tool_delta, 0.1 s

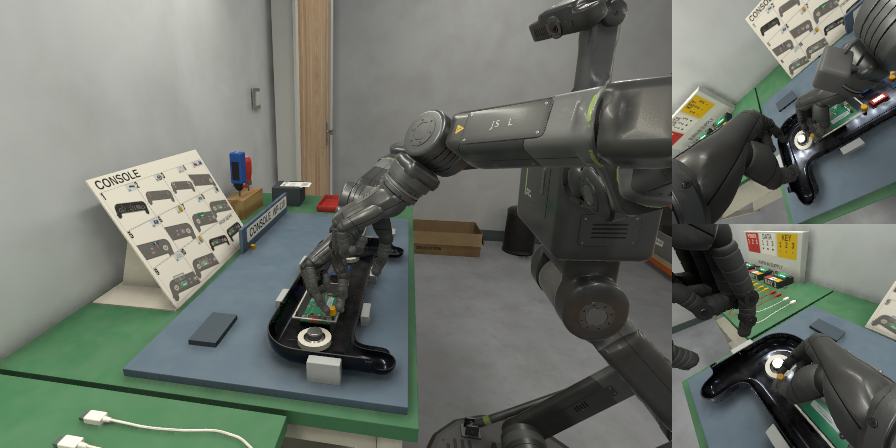R -5 357 610, 20 80 -57, -94 0 -34, 2, tips 16 34 125, 16 58 126, 7 44 66, -10 42 59, -22 40 53. L 37 262 566, 0 100 0, 98 0 -18, 24, tips 15 -19 124, 15 -74 125, 6 -43 74, -10 -40 66, -21 -39 59. Base. Camera 428, 0 32 95, 100 -1 0

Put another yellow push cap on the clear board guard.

R498500503500500499498t501505499i501495499m500500500r500500500l500500500 L500500500500500500501t500501500i499500500m500500500r500500500l500499499 B500500500
